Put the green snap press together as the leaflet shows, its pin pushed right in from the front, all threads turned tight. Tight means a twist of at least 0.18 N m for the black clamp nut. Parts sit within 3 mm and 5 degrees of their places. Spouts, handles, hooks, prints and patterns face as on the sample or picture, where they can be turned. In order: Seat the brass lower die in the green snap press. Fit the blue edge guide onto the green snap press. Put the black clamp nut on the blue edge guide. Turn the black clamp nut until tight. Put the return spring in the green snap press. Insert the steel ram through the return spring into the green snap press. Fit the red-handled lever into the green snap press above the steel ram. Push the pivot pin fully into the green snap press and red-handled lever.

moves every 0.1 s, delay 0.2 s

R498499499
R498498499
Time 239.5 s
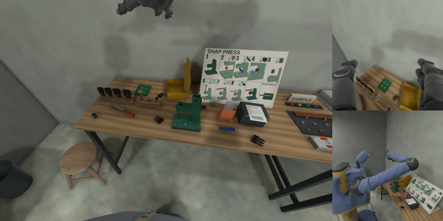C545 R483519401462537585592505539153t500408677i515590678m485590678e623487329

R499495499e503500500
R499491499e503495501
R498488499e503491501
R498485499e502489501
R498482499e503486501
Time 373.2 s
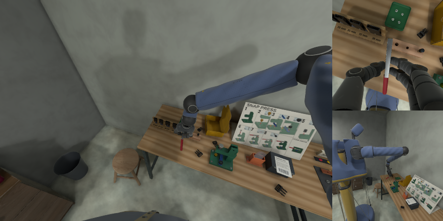C545 R531690381499596529600504491006t500485676i515514678m485513678e626549347

R543475480500526510500
R542476479499526510500e550492456
R542477479497526510500e548491453
R541479481495527510500e544490452
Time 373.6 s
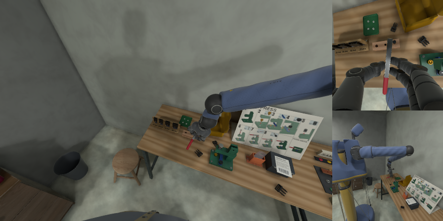C545 R553678371497594534583522448006t500485676i515514678m485513678e650545330

R540481482493527509500e537491455
R537483483490527508500e530492460
R533485485487527507500t500514494i500488495e523493467
R529489488486527506500e518495474
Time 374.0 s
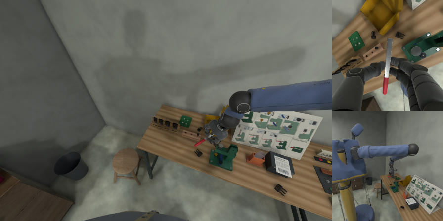C545 R572669363496595530551528418006t500485676i515514678m485513678e669540311

R525492490487527505500e513497480
R521495491488527504500e508499486
R516499493490526503500e506503490
R511501495492522502500e505505493
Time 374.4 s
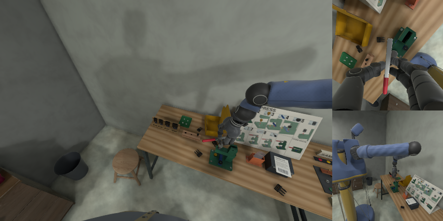C545 R586665357494599513509513401006t500485676i515513678m485513678e677538299

R507503497494517502500e504506495
R503505497497512501500e504506496
R500505498499508500500e501505499
R499504499
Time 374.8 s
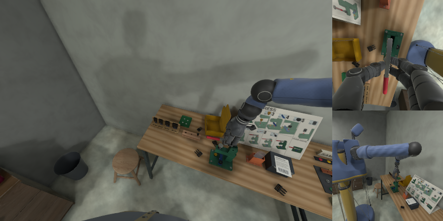C545 R591666355493600503478501402006t500485676i515513678m485513678e679539296

R499502500
R499500499
R499500499
hold
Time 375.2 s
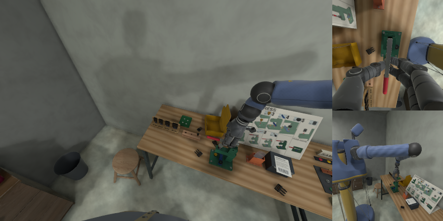C545 R592668354492600502468499405006t500485676i515513678m485513678e679540296

hold
R498498499
hold
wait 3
R499498499499500501500
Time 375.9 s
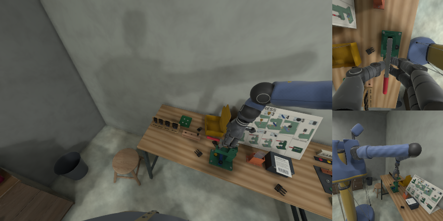C545 R592669354492600502468499405006t500485676i515513678m485513678e679541296

R499499499499501502500
R500501499498501503500
R500503498498500503500
R500504499499500502500
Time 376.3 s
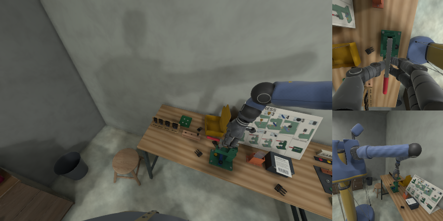C545 R592669354490600500468497405006t500485676i515513678m485513678e680541295

R499505499
R499507499
R499508498
R499507498
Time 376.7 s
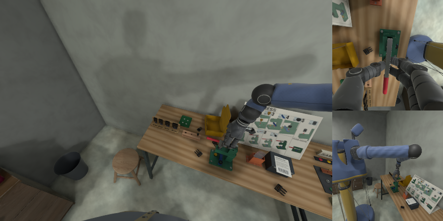C545 R592672354488599499468495405006t500485676i515513678m485513678e680543295

R500506499
R499503499
R499501499
hold
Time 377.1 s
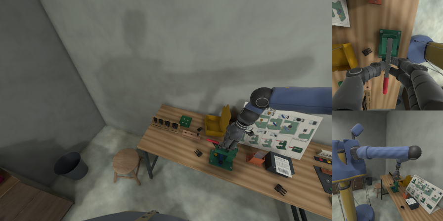C545 R593676354488599498468495405006t500485676i515513678m485513678e681546295

hold
hold
Rt500507498i500494498m500494498
Rt500501500i500499500m500499500
Rt500499500i500502500m500502500
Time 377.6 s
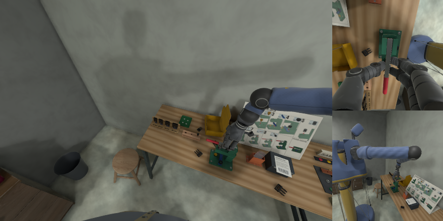C545 R593677354488599499468495405006t500485676i515513678m485513678e681546295

R499499499499500500500t500498500i500503500m500503500
Rt500497499i500504499m500504499
Rt500496500i500504500m500505500
Rt500496500
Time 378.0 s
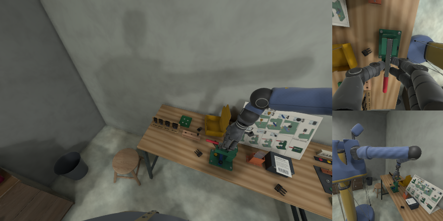C545 R593677354488599498468494405011t500482677i515515678m485515678e680546295

Rt500498500m500503500
hold
Ri500501500
hold
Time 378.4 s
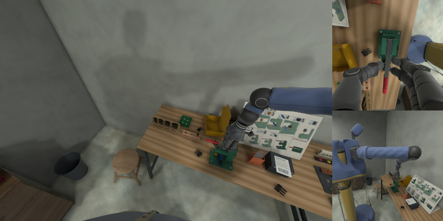C545 R593677354488599498468494406019t500479677i515519678m485520678e680546295

hold
R498496499t500498500i500502500m500501500
R498492499501501500500
R498488500501503499500
R498485501501505499500m500501500e500493498
R495482503503509498500e501491497
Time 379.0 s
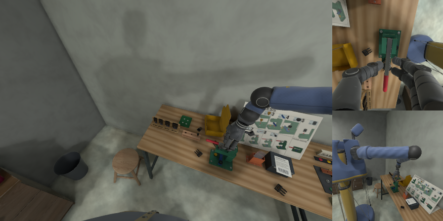C545 R593675354488599499467495406022t500477677i515521678m485521678e681546295

R493481506506513498500e501493496
R490484509509517498500e500497498
R487487514511521497500e498499504
R483494520512523498500e491503515
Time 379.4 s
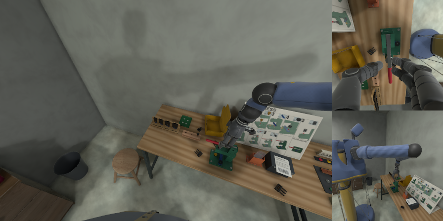C545 R591668356491599507452502413023t500477677i515521678m485521678e681542294

R479501526512524499500e485505525
R476508530510524500500
R475514532508525501500
R475519533505525502500
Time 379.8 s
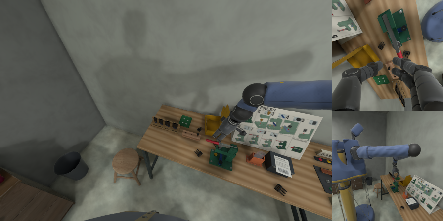C545 R583667367499597526424516437023t500477677i515521678m485521678e676542302

R475523533501524502500
R476527532498524503500e461518543
R478530530495525503500
R481532525494524503500
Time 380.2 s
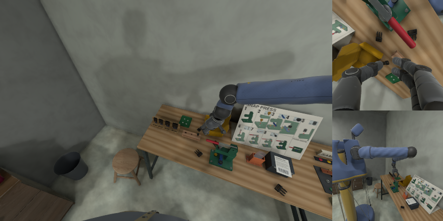C545 R573676382507596528406515470023t500477677i515521678m485522678e661548321

R484532520494523502500
R489528514494520501500
R492522510496516501500
R495516505498511501500
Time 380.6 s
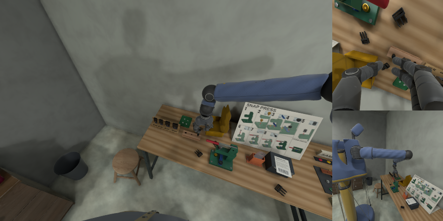C545 R566692392511598515401511505023t500477677i515521678m485522678e645559335

R497510502500507500500e492507505
R498504500e495504503
Re500502500
hold
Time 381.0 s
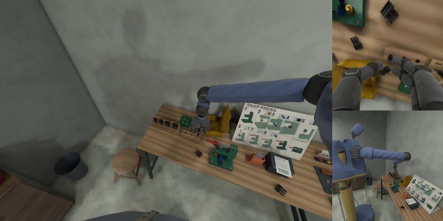C545 R564699395513599510403510520023t500477677i515521678m485522678e638565340

R499499499500500500500
R499499499
hold
hold
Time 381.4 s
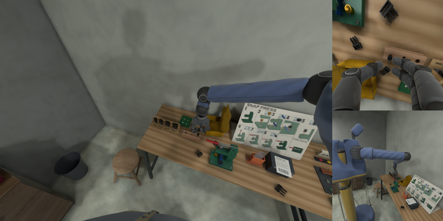C545 R564699395513599510403510520023t500477677i515521678m485522678e638565340

hold
R499501499
R499505499
R499509499
R499511499
R498511499
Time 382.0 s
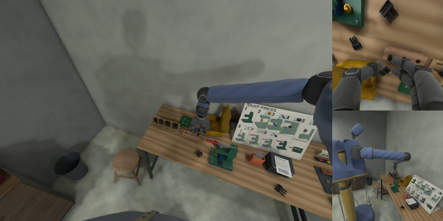C545 R564699395513599510403510520023t500477677i515521678m485522678e638566340

R498509499500500500500
R499506499
R499503499
R499501499
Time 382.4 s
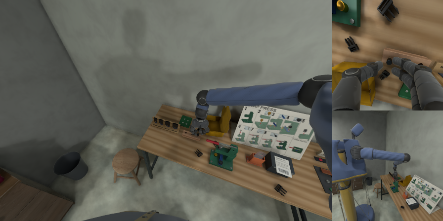C545 R564705394513599510403510520023t500477677i515521678m485522678e637569340

hold
hold
hold
Rt500505500i500495500m500495500
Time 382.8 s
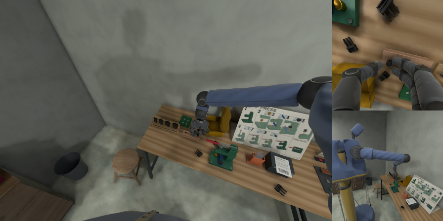C545 R564706394512599510403510520023t500477677i515521678m485522678e637570340

hold
Rt500505500i500495500m500495500
Rt500505500i500495500m500495500
Rt500505500i500499500m500495500
Rt500505500m500495500
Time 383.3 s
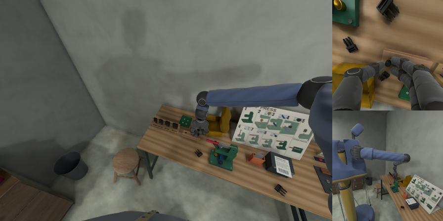C545 R564706394512599510403510520014t500481677i515518678m485517678e637570340

Rt500500499m500495500
Rt500499500m500495500
Ri500499499m500495500
Rt500512496i500490497m500493497
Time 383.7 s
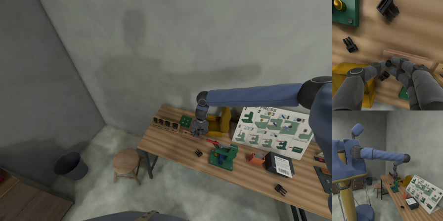C545 R564706394512599510403510520008t500485677i515518679m485512678e637570340

Rt500523489i500482492m500486492
Rt500526487i500478491m500484491
Ri500477490
Rt500522488i500473488m500489494
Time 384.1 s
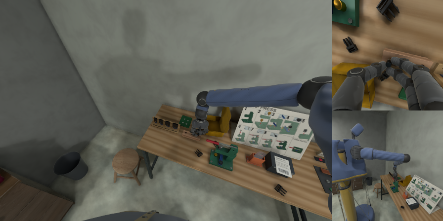C545 R564706394512599510403510520000t500488675i515518678m485504676e637570340

Rt500523487i500471487m500488493
Rm500488494
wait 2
R499496500
R499494500
R500490500
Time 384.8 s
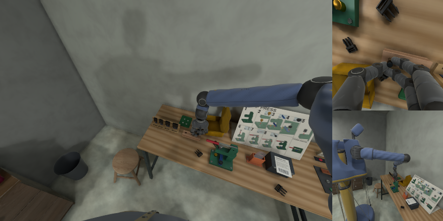C545 R564706394512599510403510520000t500491675i515518678m485500674e637570340

R500487500
R500484500
R500483499e500488501
R500482499e500487501
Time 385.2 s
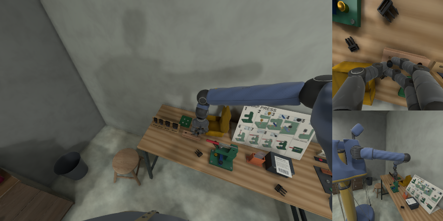C545 R564703394512599510403510520000t500491675i515518678m485500674e638568340

R499483499e500493500
R499487499t500522489i500470486e502495499
R499491499e500497500
R499495499
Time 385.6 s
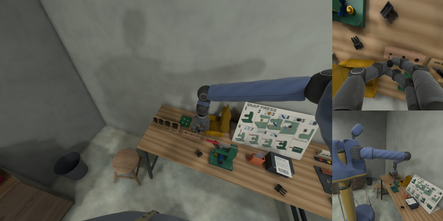C545 R564697394512599510403510520000t500491674i515518679m485500674e638563340

hold
hold
hold
R498494497501501500500
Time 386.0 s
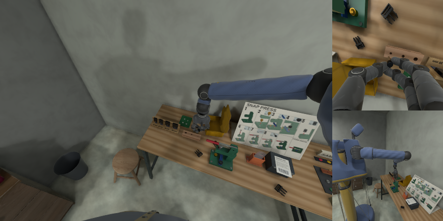C545 R564694394512599510403510520000t500491675i515518679m485500674e639562340

R496488494503502501500
R494482488506503502500
R491478482508505503500
R488475474510506504500
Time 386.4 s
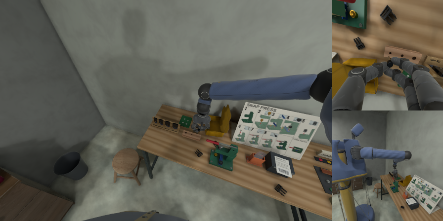C545 R564692393512599512403509522000t500491675i515518679m485500674e640561338

R486473467510507504500e519492487
R486474460510507504500i500469485e516492488
R486477455508507505500e515494488
R490483451505507506500e517499485
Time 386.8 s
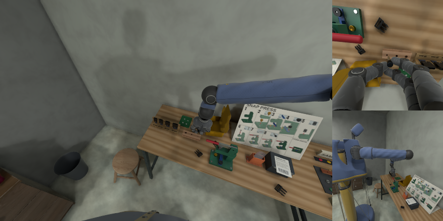C545 R559680381508596527405498533000t500491675i515518679m485500674e648558333

R496486451503506507500e522500481
R502490451500506507500e526502476
R509495451496506507500e532506469
R516498454494506508500e541507456
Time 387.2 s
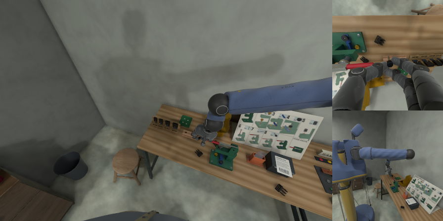C545 R556671360501594534410486541000t500491675i515518679m485500674e655553328

R523505456493505508500e548509445
R530506463493504507500t500521489i500469484e546502438
R533508469493504507500e545502432
R533508476495503507500
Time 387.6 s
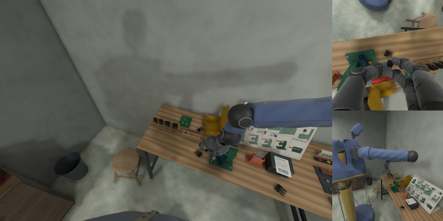C545 R565673340493596527416480550000t500491675i515518679m485500674e670558311

R532509480499502506500
R530508484503502506500
R525506488506500506500
R521505490508499506500
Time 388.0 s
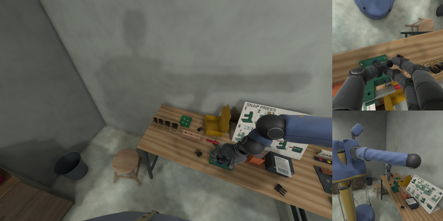C545 R579677330485596523420474555000t500491675i515518679m485500674e688560282

R518504491511499507500
R515503493514498508500
R514502494516497508500
R512501495517498507500
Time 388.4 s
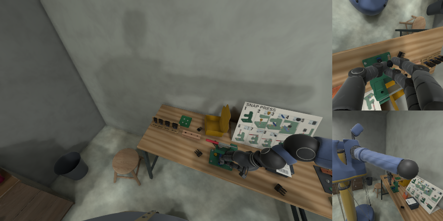C545 R588679327476591533423461551000t500491675i515518679m485500674e698565249

R511501496519498506500t500520490i500468483
R510502497522498506500
R509501497523499503500
R506501497523500500500
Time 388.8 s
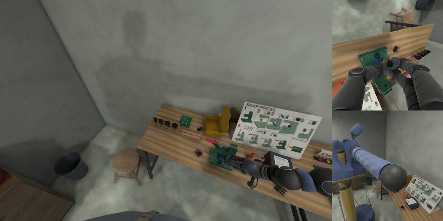C544 R594680326465575556427441533000t500491675i515518678m485500674e700567218

R504502498523501497500
R502502499522503494500e500518517
R499502499521505493500
R498502500520506491500
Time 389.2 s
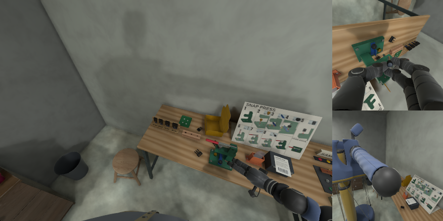C544 R597681326466554577425435513000t500491675i515518678m485500674e699569210

R497502500519507489500
R495501500519508487500
R495501500518509485500e482565542
R495501501517511483500
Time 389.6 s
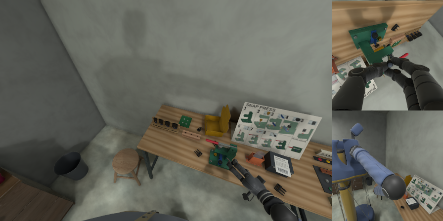C544 R598681327479533592417444502000t500491675i515518678m485500674e698584223

R494500501512510486500e476561517
R494500499507508491500e483543494
R494499499505506493500e487532483
R496499499504505494500e489526478
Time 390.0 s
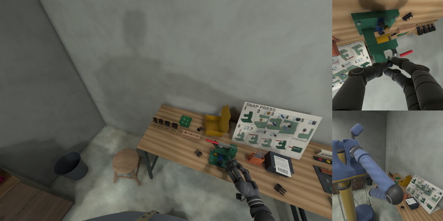C545 R598681327496517598408462503000t500491675i515518678m485500674e690608235

R497499500503505495500e490522477
R497499500503504494500e489521478
R497499500503504494500e489520478
R497499500503504494500e488520478
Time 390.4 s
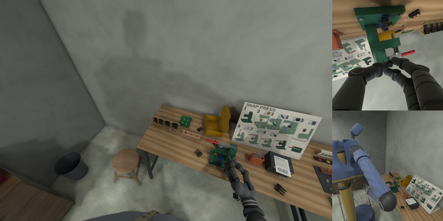C544 R598681327506511599405471509000t500491675i515518678m485500674e685621226

R497499500503505493500e485523477
R498499500503506492500t500519491i500467483e482525474
R498498500504506492500e479527473
R498498500504506492500e478526475
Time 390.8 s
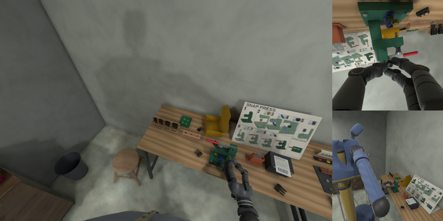C544 R598681328514506599403481515000t500491675i515518678m485500674e679631217

R498499500504507491500e476527477
R498499502504508490500e472529478
R499499503504507490500e474526481
R500499503502505493500e483516487
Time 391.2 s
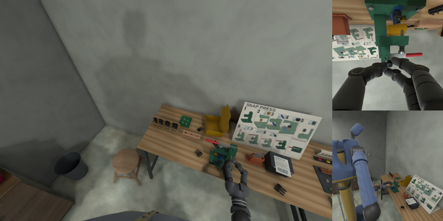C544 R598681328524498597403493524000t500490675i515517678m485500674e669644206

R500499504501503497500e490508491
R500499504501501499500e495503492
R500499502e498500492
R499498501e498499491
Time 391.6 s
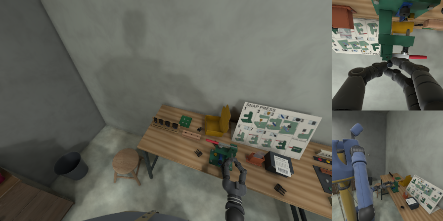C544 R599681330530493595405500530000t500490675i515517678m485500674e661653199

R499498501e499499493
Re501499496
Ri500467482m500488494
hold
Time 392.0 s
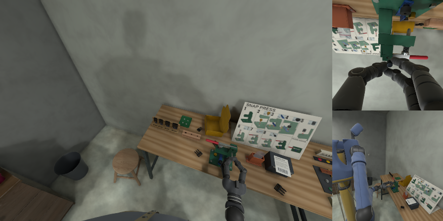C544 R599681331530492595405500530000t500490675i515517678m485500674e659654196

hold
hold
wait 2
R499497500501501500500e498501496
R500495502501502499500e493504493
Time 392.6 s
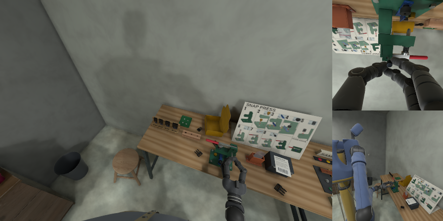C544 R599681331530492595405500530000t500490675i515517678m485499674e659654196

R501495502502502499500e492505492
R500495502502502499500e492505492
hold
hold
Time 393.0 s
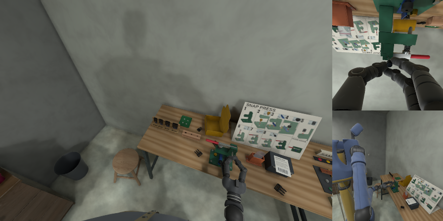C544 R600680332532491594405500532000t500490675i515517678m485499674e656656194

hold
hold
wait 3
R500499500e499499495
R501499501501500500500e498500492
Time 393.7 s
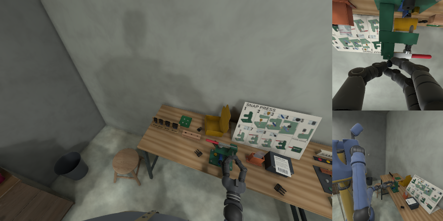C544 R600679332533490594406500533000t500490675i515517678m485499674e654657193

R500499501e497500492
R501498502e497500492
R500499502i500466481e497500492
R500499501501500501500e495501490
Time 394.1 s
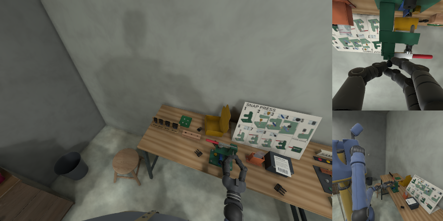C544 R600679333533489594406500533000t500490675i515517678m485499674e653658190

R500499501504500510500e486505482
R500500502507500519500e477510476
R500500501510500527500
R500500501512500531500
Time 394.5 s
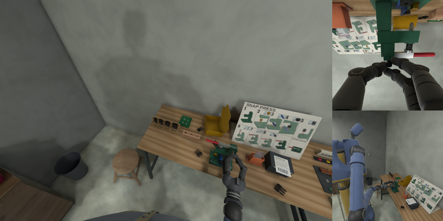C544 R601679334534489593406488533000t500489676i515516677m485499674e648660185

R501501502513500532500
R501501502511500528500
R500499502503500507500
R500498503494500485500
